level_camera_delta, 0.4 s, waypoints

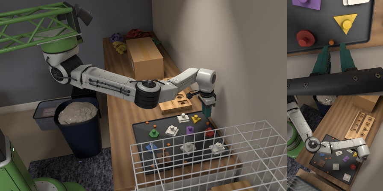R 275 776 921, 8 100 2, -23 0 97, 24. Base. Camera 852, -4 57 82, 100 7 0

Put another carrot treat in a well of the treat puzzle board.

R508513489500500500500 B500500500
